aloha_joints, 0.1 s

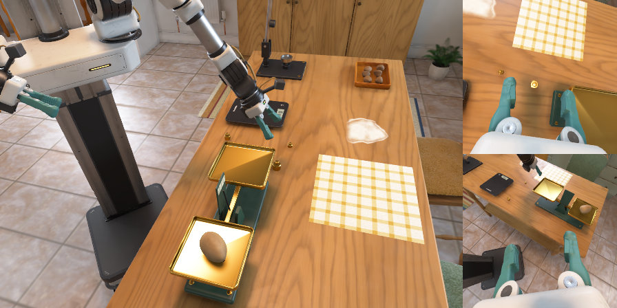R joints 34 10 33 141 75 44 21, 369 -44 358, 23 73 -64, 96 -6 28, 72. L joints 11 58 -24 103 -28 -15 -127, 473 462 163, 43 38 -82, 66 -75 0, 72. Torso joints 802. Camera 1091 38 719, -68 32 -66, 47 88 -6
[0.193, 1.021, -0.421, 1.806, -0.497, -0.264, -2.219, 1.00, 0.587, 0.173, 0.569, 2.460, 1.313, 0.773, 0.366, 1.00, 0.802]

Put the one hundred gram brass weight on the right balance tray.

[0.148, 1.176, -0.452, 1.722, -0.375, -0.288, -2.196, 1.00, 0.588, 0.175, 0.568, 2.462, 1.315, 0.773, 0.362, 1.00, 0.802]
